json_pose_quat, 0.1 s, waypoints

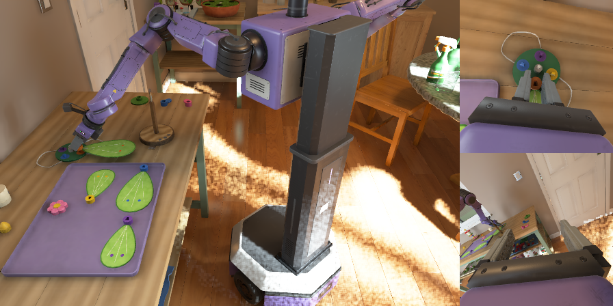R 303 -361 993, 72 69 -7, 64 -71 -29, 94. L 461 643 824, 50 42 -76, 65 -76 0, 24. Base. Camera -678 894 1507, 62 -52 -58, -65 -76 -1
{"right": {"position": [0.303, -0.361, 0.993], "rotation": [0.342, -0.712, -0.169, -0.590], "gripper": 0.094}, "left": {"position": [0.461, 0.643, 0.824], "rotation": [0.119, -0.880, -0.325, -0.326], "gripper": 0.024}, "base": [0.000, 0.000, 0.000]}

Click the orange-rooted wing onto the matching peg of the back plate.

{"left": {"position": [0.461, 0.643, 0.814], "gripper": 0.000}}
